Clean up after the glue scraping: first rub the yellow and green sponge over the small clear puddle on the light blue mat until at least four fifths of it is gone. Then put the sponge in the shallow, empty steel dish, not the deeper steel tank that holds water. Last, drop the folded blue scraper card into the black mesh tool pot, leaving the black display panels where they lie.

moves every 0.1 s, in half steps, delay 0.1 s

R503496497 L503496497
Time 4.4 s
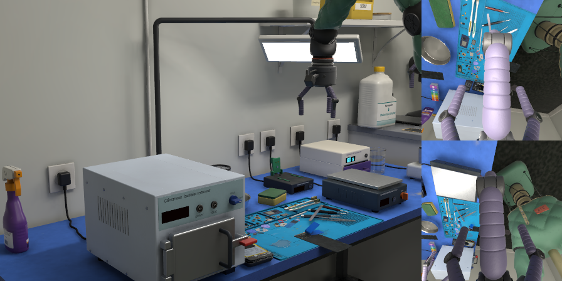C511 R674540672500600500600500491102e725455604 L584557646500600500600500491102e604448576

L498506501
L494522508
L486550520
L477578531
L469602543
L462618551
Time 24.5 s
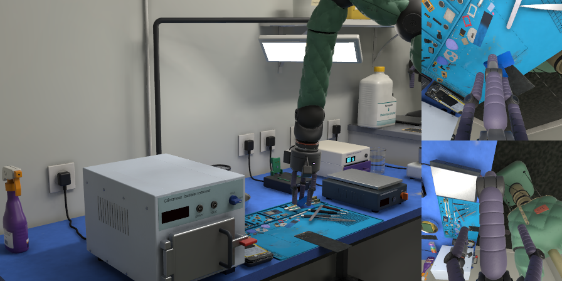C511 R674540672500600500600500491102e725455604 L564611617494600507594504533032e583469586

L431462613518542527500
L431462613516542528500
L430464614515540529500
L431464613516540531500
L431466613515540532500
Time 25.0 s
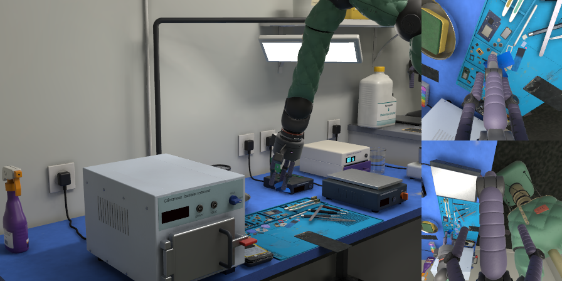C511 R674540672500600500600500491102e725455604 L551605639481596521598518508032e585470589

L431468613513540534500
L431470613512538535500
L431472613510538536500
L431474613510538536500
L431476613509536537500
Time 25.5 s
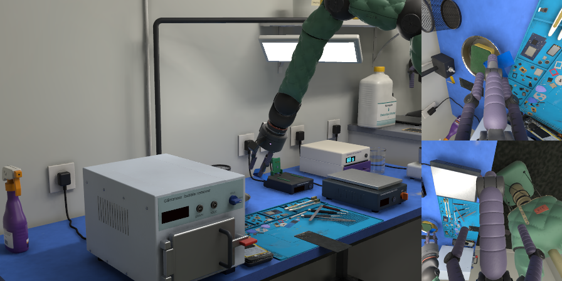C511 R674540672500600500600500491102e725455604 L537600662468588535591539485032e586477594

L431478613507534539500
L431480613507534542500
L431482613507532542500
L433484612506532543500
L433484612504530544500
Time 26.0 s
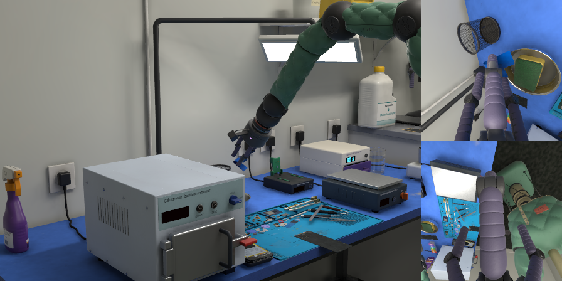C511 R674540672500600500600500491102e725455604 L524597684457577548573561467032e586491600

L434486607503528543500
L439486601503526543500
L450488583502522536500
L462490563502516527500
L476492537502510517500
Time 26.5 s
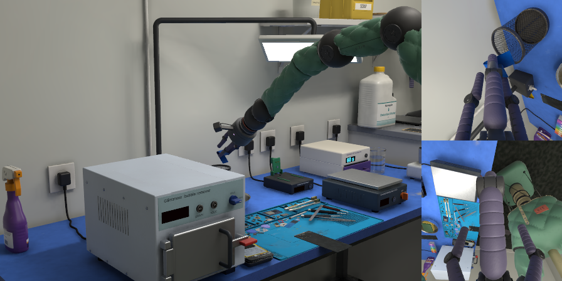C511 R674540672500600500600500491102e725455604 L511595705448563558547577457032e586508609

hold
hold
hold
hold
hold
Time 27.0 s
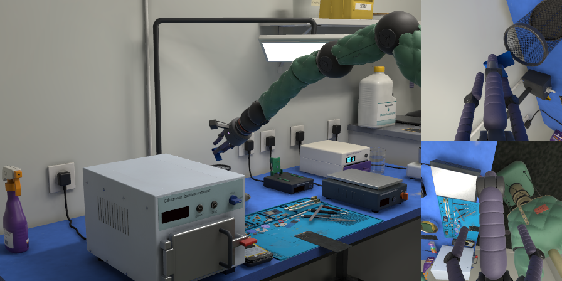C511 R674540672500600500600500491102e725455604 L508594710447559561539581456032e586514611

L503496497
hold
L503498497
L503510497
L503524497
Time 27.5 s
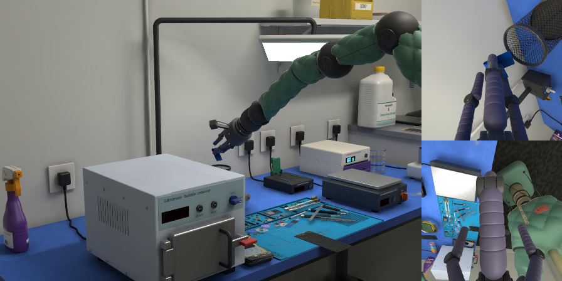C511 R674540672500600500600500491102e725455604 L508594710447559561539581456032e586514611

L502542496
L500548497
L500548497
L502540496
hold
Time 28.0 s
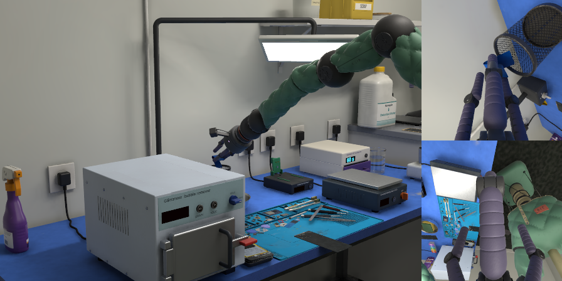C511 R674540672500600500600500491102e725455604 L508602710447559561539581456032e586521612

L502508496
L503500497
hold
hold
hold
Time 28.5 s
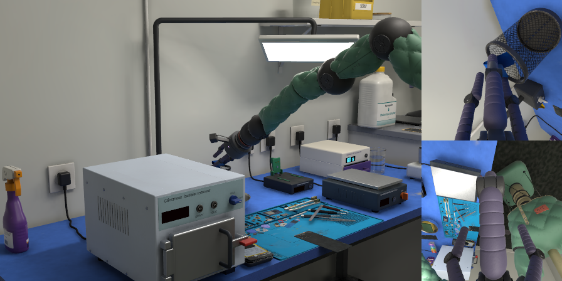C511 R674540672500600500600500491102e725455604 L508606709447559561539581456032e587525612

hold
hold
L503496497500500500510
hold
hold
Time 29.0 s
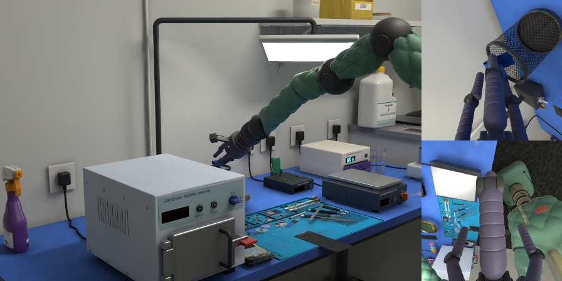C511 R674540672500600500600500491102e725455604 L508606709447559561539581456032e587525612

hold
L502492496
L508478491
L515460481500500500505
L537442460496500495500
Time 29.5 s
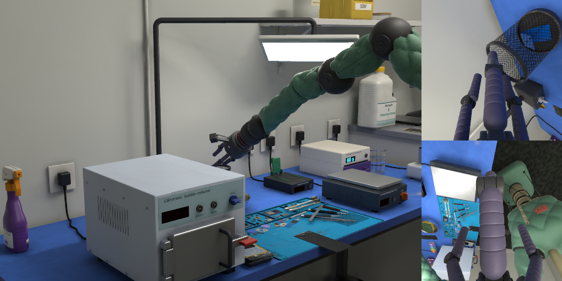C511 R674540672500600500600500491102e725455604 L508605709447559560539581456042e587524612

L558430436491500492509
L578440413484500485500
L588456400477500480506
L583476406476500478500
L566486424480500483500
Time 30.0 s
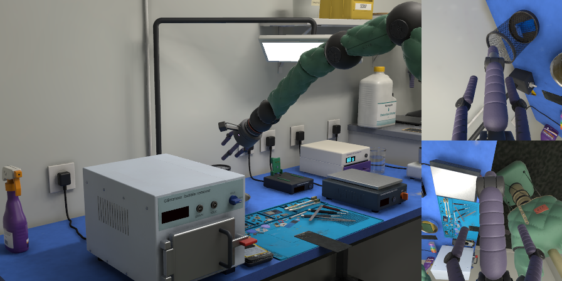C511 R674540672500600500600500491102e725455604 L518595698450566557543576451060e590505604

L545492451487500488500
L526496472
hold
hold
hold
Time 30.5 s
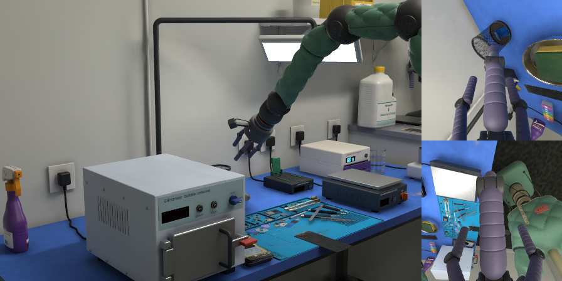C511 R674540672500600500600500491102e725455604 L527594689455574550549567444060e589491601

hold
hold
hold
hold
hold
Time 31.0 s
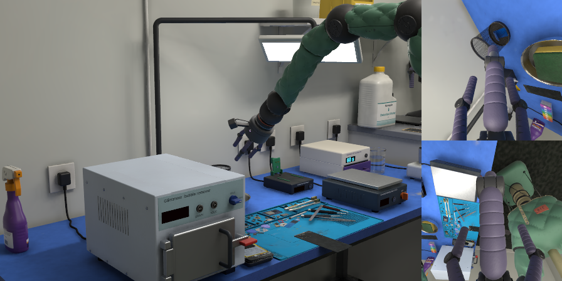C511 R674540672500600500600500491102e725455604 L527594688456574550549567444060e589491601

hold
hold
hold
hold
hold
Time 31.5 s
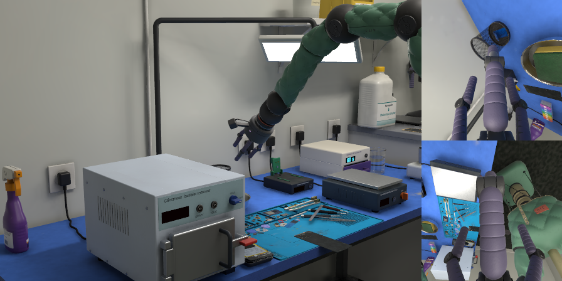C511 R674540672500600500600500491102e725455604 L527594688456574550549567444060e589491601

hold
hold
hold
hold
hold
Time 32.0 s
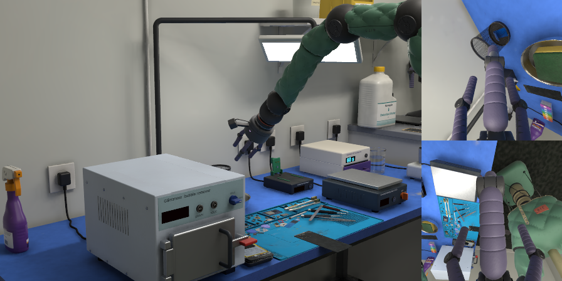C511 R674540672500600500600500491102e725455604 L527594688456574550549567444060e589491601

done
